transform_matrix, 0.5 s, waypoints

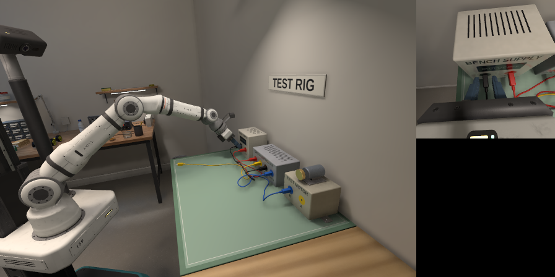R 713 501 57, 58 24 -78, 39 -92 1, 28. Camera 760 -465 442, -19 92 -33, 98 17 -9
matrix: 0.714 0.389 0.582 0.713 0.306 -0.921 0.240 0.501 0.630 0.007 -0.777 0.057; gripper: 0.028

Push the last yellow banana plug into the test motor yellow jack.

matrix: 0.589 0.646 0.485 0.658 0.507 -0.763 0.401 0.480 0.629 0.010 -0.777 0.103
